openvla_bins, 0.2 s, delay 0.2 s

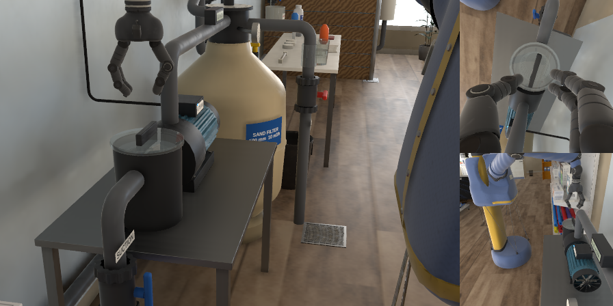R -214 -162 1307, -1 94 35, -100 0 -3, 50, tips 0 -37 177, 15 35 178, -15 35 178. Camera 1224, 1 -94 -35

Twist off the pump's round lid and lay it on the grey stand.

128 142 138 127 142 135 84 128 128 128 128 128 128 128 128 128
